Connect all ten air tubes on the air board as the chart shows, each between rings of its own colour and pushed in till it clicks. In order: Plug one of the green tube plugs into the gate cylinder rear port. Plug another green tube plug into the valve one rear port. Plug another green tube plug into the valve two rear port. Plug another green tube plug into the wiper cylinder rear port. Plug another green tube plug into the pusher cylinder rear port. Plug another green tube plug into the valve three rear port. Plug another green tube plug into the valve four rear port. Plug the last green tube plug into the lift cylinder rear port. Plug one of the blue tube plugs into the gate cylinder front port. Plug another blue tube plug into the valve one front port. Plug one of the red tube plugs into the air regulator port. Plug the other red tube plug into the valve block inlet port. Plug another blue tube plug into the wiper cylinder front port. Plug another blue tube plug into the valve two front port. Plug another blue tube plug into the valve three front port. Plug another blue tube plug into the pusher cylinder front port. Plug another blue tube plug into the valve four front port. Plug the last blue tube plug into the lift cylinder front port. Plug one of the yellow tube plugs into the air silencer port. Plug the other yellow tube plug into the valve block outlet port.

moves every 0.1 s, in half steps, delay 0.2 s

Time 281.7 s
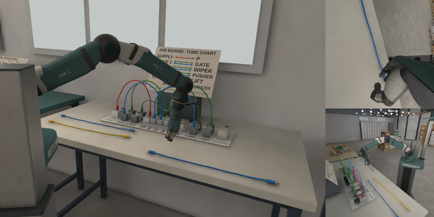C517 R511610502475584548485545412009t517530606i518564608m507543574e451516465

hold
hold
hold
hold
R490504497494504506500
R478508494489508514500
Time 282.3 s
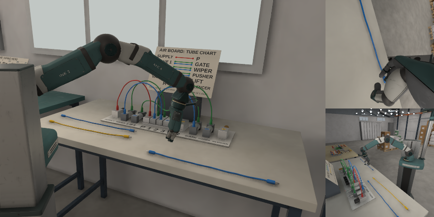C517 R510610502475584548486545412009t517530606i518564608m507543574e451516465

R470510491482510522500
R464512490478512524500
R462518489476514525500
R463524487476512525500
R465528488476510525500
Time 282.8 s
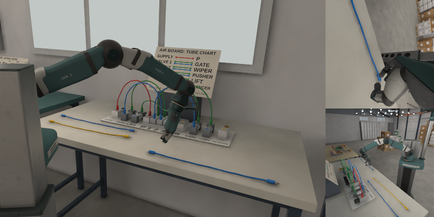C517 R501613499463585537469526408009t517530606i518564608m507543574e454524468

R467530489477510523500
R473526491480508518500
R479518492486506512500
R489510496493502508500
R497502498498500503500
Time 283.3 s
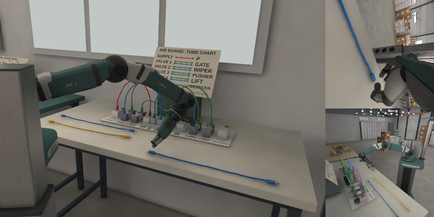C517 R493619496451584524459503409009t517530606i518564608m507543574e457536471

R498500499
hold
R500500500
R500502500
R493516491
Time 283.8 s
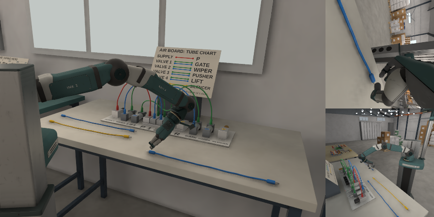C517 R492620495449583523459500409009t517530606i518564608m507543574e457537471

R488530486500502500500
R491534488
R494532494
R498520499
hold
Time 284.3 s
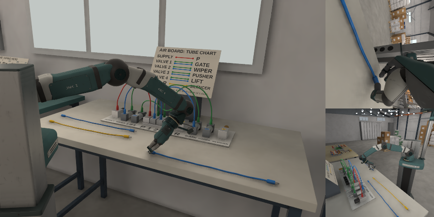C517 R491626493449583523458500409009t517530606i518564608m507543574e458538471

hold
R500502500t500504500i500495500
hold
hold
Rt501502500i501495500
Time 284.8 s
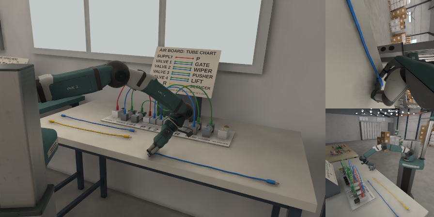C517 R490628493449583523458500409005t517532606i518561607m507543574e458538471

Rt501502500
Rt501500499i501498499
Rt501508495i501492495m500500498
Rt502514492i503487492m500500497
Rt502516491i503486491m500500497
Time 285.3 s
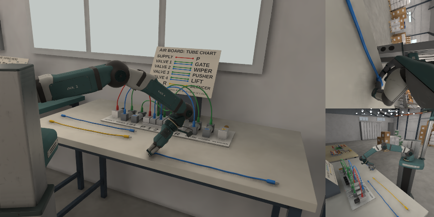C517 R490628493449583523458500409002t518534606i519559607m507544573e458538471

Rt502517491i503484491m500500497
Ri501484491m500500497
Rt502515492i503485492m500500497
Rt502516491i503484491m500500497
Rm500500497
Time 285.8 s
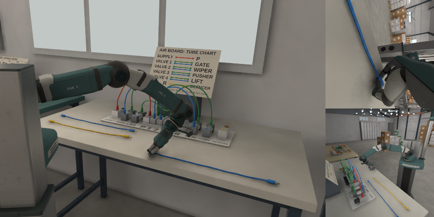C517 R490628493449583523458500409001t518535606i518558607m507544568e458538471

Rm500500497
R501494498i503484490m500500497
R501482498
R500466504505498496500t502515492i502485491m500501498
R498456511512494488500t501511495i502489494
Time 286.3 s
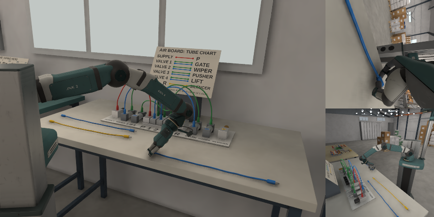C517 R491626493449583523458500409001t518535606i518558607m507544564e458537471

R499456518519490484500t501507497i501492496m500501498
R498462522521486480500m500501499
R499468525525484478500
R499472525525482478500t501509496i502491495
R499474525524482475500t501511494i502489493m500500501
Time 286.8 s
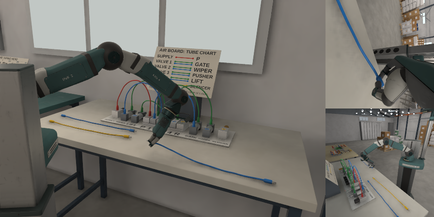C517 R491615499461585534472524407002t518534606i518558608m507545562e451518469

R499474525525480473500t501510495i502490494
R498472527526478472500i502489494
R499472529526478472500t501512493i503488492
R499472532527476467500t501514492i503486491
R498472534528474465500t502516491i503484490
